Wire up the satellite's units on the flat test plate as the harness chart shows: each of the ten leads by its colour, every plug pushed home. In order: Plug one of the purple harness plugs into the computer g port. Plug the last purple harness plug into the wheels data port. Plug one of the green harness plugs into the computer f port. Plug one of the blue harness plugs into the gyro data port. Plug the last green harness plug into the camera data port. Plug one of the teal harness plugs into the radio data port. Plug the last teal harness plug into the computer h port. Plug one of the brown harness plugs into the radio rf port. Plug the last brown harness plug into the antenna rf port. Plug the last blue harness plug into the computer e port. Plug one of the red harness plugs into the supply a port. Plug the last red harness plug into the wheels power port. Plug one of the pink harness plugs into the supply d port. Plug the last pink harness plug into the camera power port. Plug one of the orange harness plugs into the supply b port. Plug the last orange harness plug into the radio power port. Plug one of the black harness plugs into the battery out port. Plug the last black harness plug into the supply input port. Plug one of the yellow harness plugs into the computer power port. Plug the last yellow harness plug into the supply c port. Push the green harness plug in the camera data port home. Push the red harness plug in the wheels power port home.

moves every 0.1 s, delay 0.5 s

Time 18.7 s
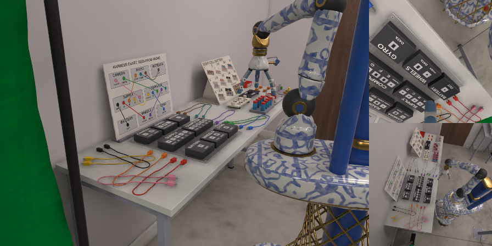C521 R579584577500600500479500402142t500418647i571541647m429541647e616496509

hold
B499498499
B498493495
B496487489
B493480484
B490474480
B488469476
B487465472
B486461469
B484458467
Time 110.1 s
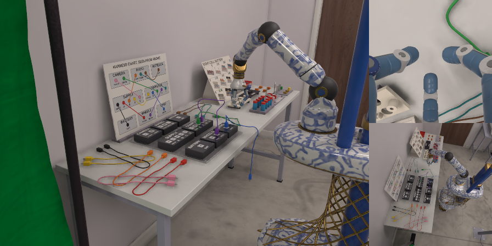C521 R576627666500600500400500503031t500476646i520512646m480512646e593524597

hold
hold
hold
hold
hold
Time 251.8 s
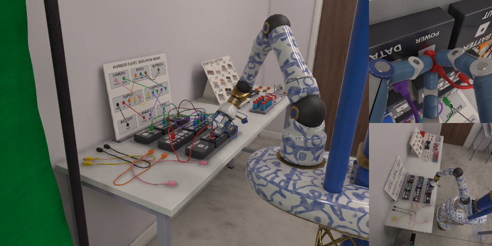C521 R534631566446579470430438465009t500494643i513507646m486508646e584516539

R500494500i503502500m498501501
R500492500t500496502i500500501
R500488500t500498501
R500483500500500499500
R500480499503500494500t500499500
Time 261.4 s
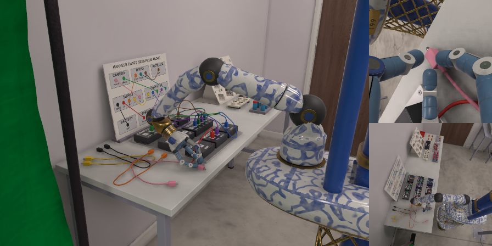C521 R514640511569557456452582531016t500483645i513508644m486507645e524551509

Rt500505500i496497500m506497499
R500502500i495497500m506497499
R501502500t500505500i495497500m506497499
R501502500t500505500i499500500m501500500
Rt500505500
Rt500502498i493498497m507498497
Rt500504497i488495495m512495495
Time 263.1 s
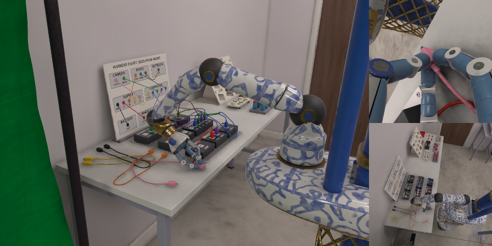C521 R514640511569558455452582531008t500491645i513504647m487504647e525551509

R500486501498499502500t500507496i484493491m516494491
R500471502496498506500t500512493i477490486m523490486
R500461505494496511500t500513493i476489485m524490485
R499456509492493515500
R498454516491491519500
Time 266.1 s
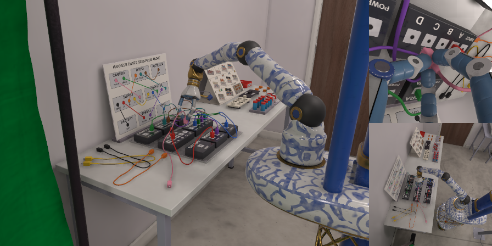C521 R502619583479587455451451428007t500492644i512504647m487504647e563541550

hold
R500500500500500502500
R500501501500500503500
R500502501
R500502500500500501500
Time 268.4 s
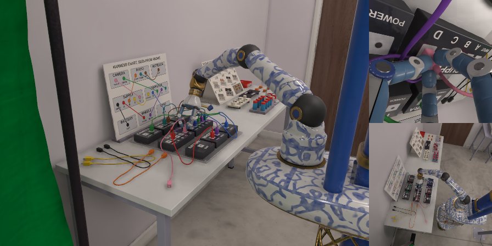C521 R502630584474586455456448427006t500494644i512505647m487505647e564544552

R500498500t500496501i505503501m496503501
R500497500t500499500i501500500
R500497500m501499500
R500494500m501499500
R500491500
R500487500
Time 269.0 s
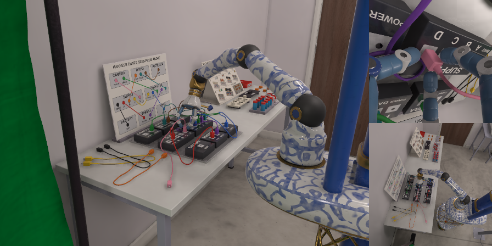C521 R502630584475586455455449427030t500477646i519512646m480512646e564544552

R500484500
R500480500504500497500
R499476499509500494500
R499471498513500492500
R499467498516500491500
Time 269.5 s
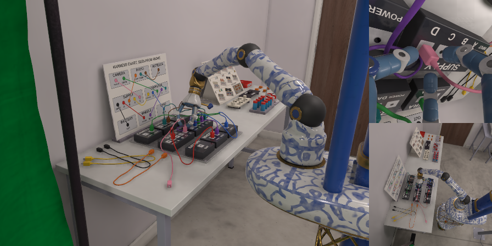C521 R502628584475586455455449427032t500476646i521512646m480512647e564543552

R499465498517500490500
R499465498517500490500
R499470499515500491500
R500476498511500493500
R500486499506500496500
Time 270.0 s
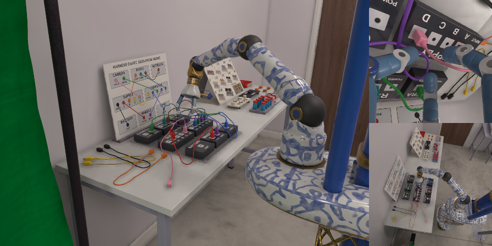C521 R502616584481592466452461421031t500476646i521512646m480512647e563533545

hold
hold
hold
hold
hold
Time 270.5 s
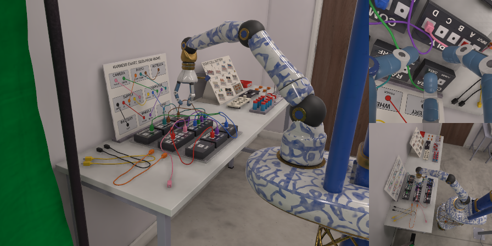C521 R502600584496600493448492415031t500476646i521512646m480512647e560521531

hold
R500501500
hold
hold
hold
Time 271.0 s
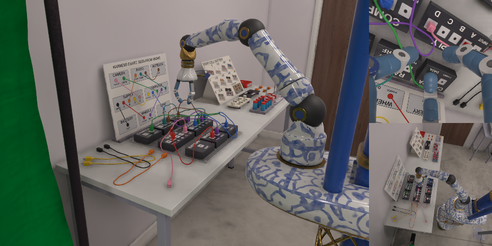C521 R502598584497600495448494415031t500476646i521512646m480512647e560520530

R499496490499503500500
R497493479497508499500
R495494470495513498500
R494498465494517498500
R493499461492521497500
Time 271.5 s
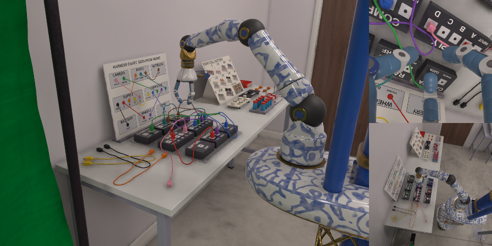C521 R502599584497600495448494415031t500476646i521512646m480512647e560520530

R494500461491523496500
R494501464490524495500
R494500465490524495500
R494499467490524494500
R495500468490523493500
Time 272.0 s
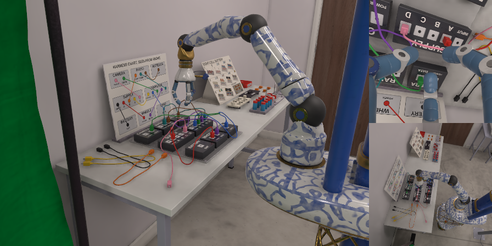C521 R500597569498599488430490429031t500476646i521512646m480512647e560516524

R495501469490523493500
R495500470490523492500e494500491
R495500471490522491500
R495501471491522490500
R496502472491522489500
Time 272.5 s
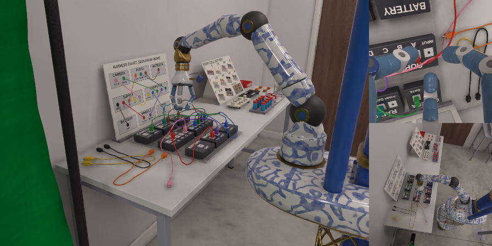C521 R497597549499596472406490469031t500476646i521512646m480512647e559514519

R495502472491522489500
R495504472490521488500
R495505472490521487500
R495506472491520487500
R496507472491520486500
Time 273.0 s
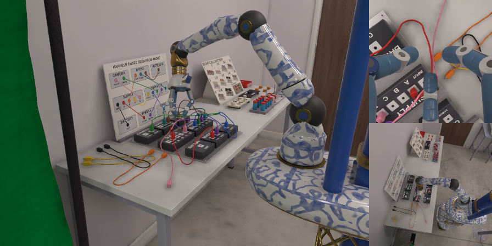C521 R494597533499590457401505512031t500476646i521512646m480512647e556514514

R496509473491520485500
R495512473491519485500
R495516473491518485500
R496519473491518484500
R496523475491517483500
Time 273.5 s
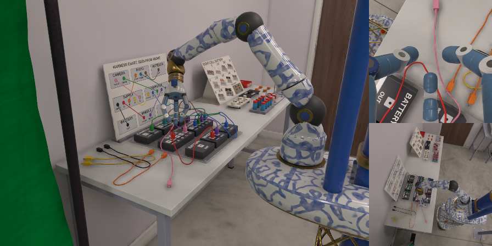C521 R492599518500583444415529543031t500476646i521512646m480512647e553515512

R496527477491517482500
R497533480492516482500
R498537484492515483500
R498537489493513485500
R499534494495510488500
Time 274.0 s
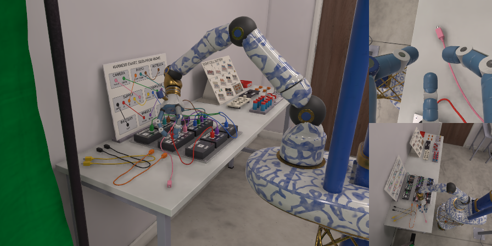C521 R489608502501571430452562562031t500476646i521512646m480512647e548518510

R500529495497506492500
R500522495498504496500
R500512497
hold
hold
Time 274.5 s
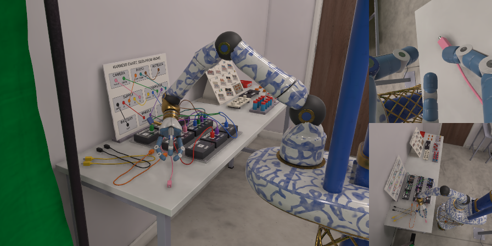C521 R488626492501560420492580559031t500476646i521512646m480512647e538530513

R500499500500500500500
R500500499
R500504491500501500500
R500508482
R500511480500502500500
R501513484e494504492
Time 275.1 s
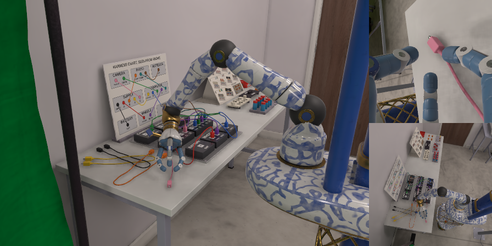C521 R488634491501557418499582557031t500476646i521512646m480512647e534537515

R500513491
R500511495
hold
hold
R500500500
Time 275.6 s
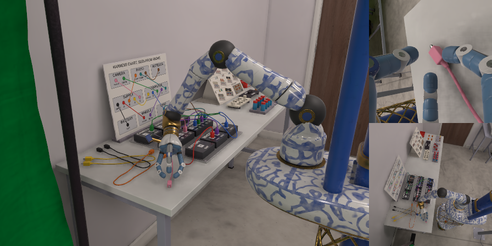C521 R487638484499557418501582557031t500476646i521512646m480512647e533537513

hold
Rt500502500i498499500m503498500
R500500500t500505500i496498500m505497500
R500502500
Rt500505500i496498500m505497500
R500502500t500505500i496498500m505497500
Ri496498500m505497499
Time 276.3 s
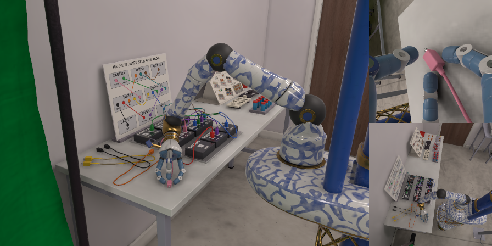C521 R488641482499557418501582557031t500476646i521512646m480512647e531540511

R501501500t500505500i496498500m505497499
R501501500t500505500i500501500m501500499
Rt500505500
Rt500501499i495499498m505498498
Rt500503498i491497497m509496496
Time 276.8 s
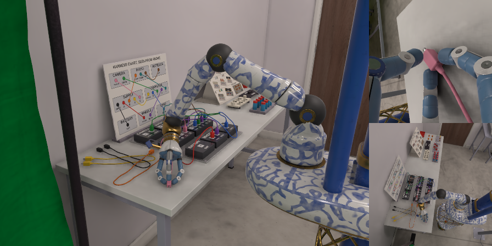C521 R487642482499557418501582557018t500483646i516509646m486508647e531540512

R500498500t500505496i487495494m513494493
R500494500m512495494
R500491500
R500488500t500502499m513496494
R500485500
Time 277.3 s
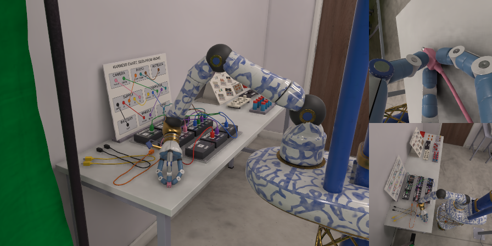C521 R488642482499557418501582557012t500489646i516507646m487507647e531540512

R500485500
R500491500
R500497499
Ri488497495
hold
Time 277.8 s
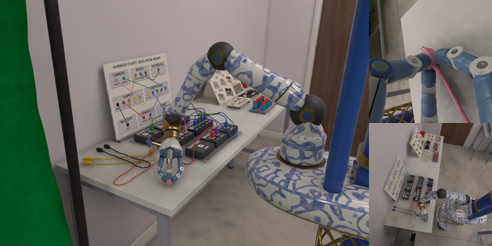C521 R488639482499557418501582557008t500491644i514505646m488504646e532538511

R500497501t500504498i485496493m515495492
R500487501502500500500t500509495i479492488m521492487
R499474502505500500500t500510494i478491487m523491486
R498463507508500500500
R495457515512500500500t500509495i478492487
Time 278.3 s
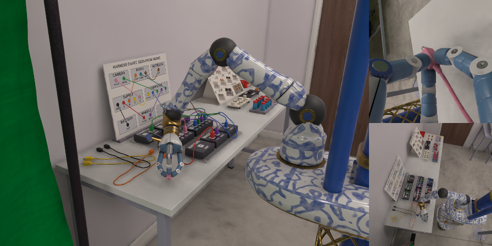C521 R488635482499558418501582557008t500491644i514505646m488504646e533535510

R491458526516500500500
R487462536518500500500i477492486
R484470543521500499500
R483478547523500499500
R481484549524500500500m523492485
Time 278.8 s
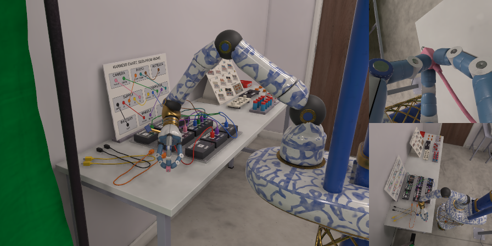C521 R487625484498563422501578563007t500493643i514505646m489504646e538527507

R481489550525500500500
R481494551526500500500
R481498551527500500500t500508496
R480500552527500500500i477493486
R480502551526500500500m524493485
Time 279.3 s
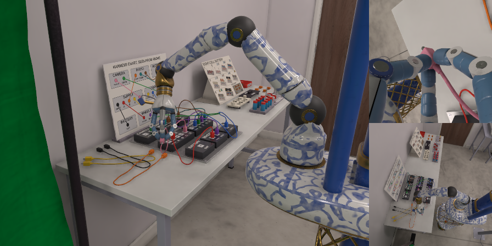C521 R481608501498584445501555584006t500493643i514505646m488504646e545518501

R481505551526500501500
R481508551525500501500
R481511551523500500500
R481516549522500500500i476493486
R484523542519500500500t500507496
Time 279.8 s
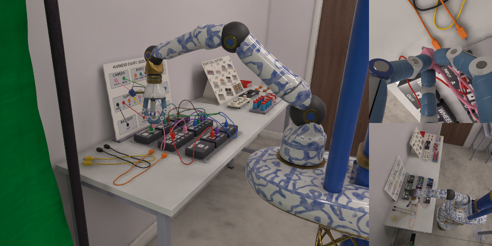C521 R470604533498600493501507600007t500493644i514505646m489504646e539523498

R487528533515499501500
R491530522511499501500
R496530513508499500500
R498527505505499500500
R499522501
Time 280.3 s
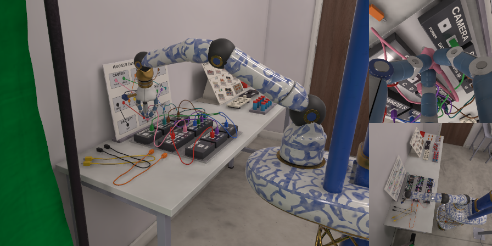C521 R460608559499595531502469595006t500493644i513505646m489504646e529536498

R500512500
Rm525494485
hold
hold
R500502499
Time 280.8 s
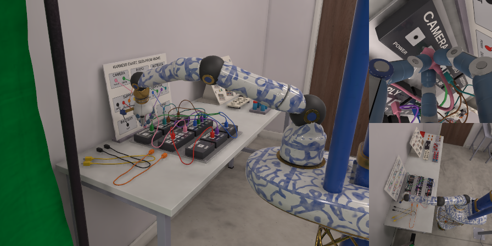C521 R455623572498586550501450586006t500493644i513505646m489504646e523549499

R501503498500499499500
R501503499t500506497e499503495
R500502500
R500503499
R500503500
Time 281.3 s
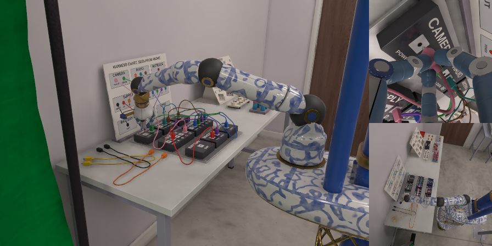C521 R455626572498586551501449586006t500493644i513505646m489504646e522550498

R500504500
R500506500
R500507499
R500507500i476493485
R500509500500500500500t500505497
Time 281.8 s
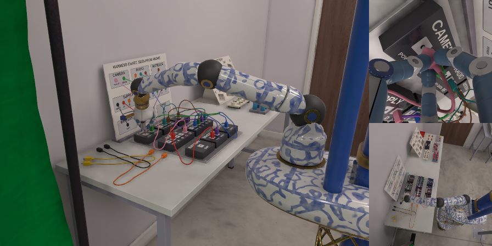C521 R455628572498586551500449586007t500493644i513505646m489504646e522551497

R500510500m525493484
Rt500504498
R500506501i475493486
hold
hold
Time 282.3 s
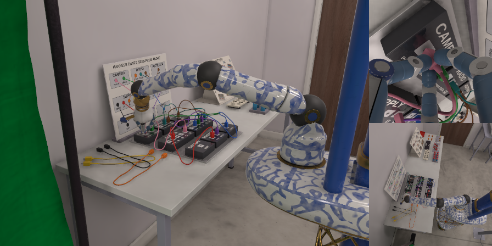C521 R455629572498586551500449586006t500493643i513505646m489505646e521552497

R500503500t500503499i482493490m519493489
R500502500t500501500i493498497m507498497
R500501500t500499500i500501500m500501500
Rt500499500i501501500m499501500
R500500501t500498500i501501500m499501500
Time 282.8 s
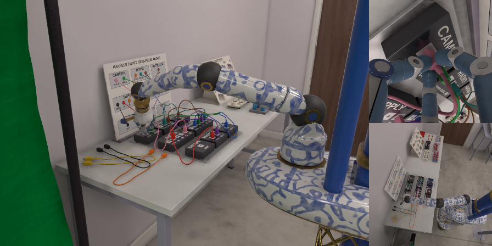C521 R455631572498586552500448586006t500494643i513506645m489505646e521553497

Rt500497500i501501500m499501500
R500498500t500491501i505503500m496503500
R500497500t500488502i507505500m493506500
R500494500t500489502i505504500m494505500
R500491500t500493502i502502501
R500487500
R501483500i499500500
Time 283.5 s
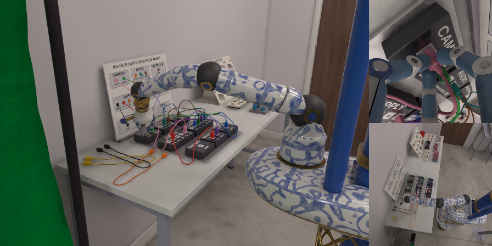C521 R455631572498586551500449586012t500491644i516507646m486506646e521553497

R503480499496500500500t500499500i499500500
R504477498493500500500
R506472498490500499500
R508467497488500499500
R508465497487500500500
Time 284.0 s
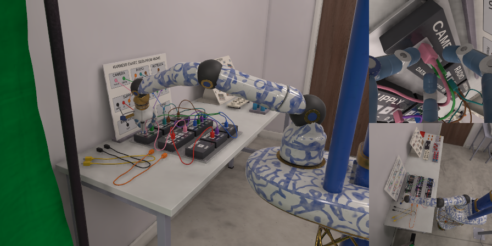C521 R455627572498586551500449586031t500478646i521512647m479512646e522551497

R508466497487500500500
R507470497488500499500
R506476498490500499500
R504487499
R501496500
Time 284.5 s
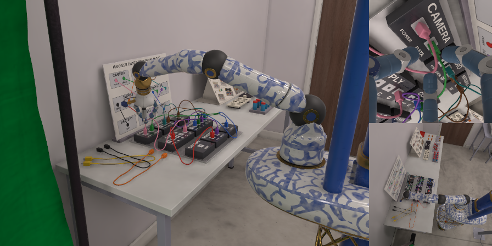C521 R457615571498591541500459591031t500477646i521512647m479512646e526543502

hold
R500500500499500500500
hold
hold
R502496494501497498500
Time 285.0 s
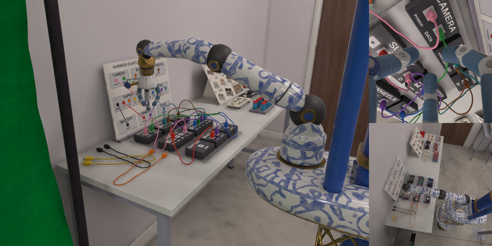C521 R461600569499597523499477597031t500477646i521512647m479512646e530540511

R503493488502493497500
R505494481503488495500
R506498477504483492500
R506499475505479490500
R506500475505477489500
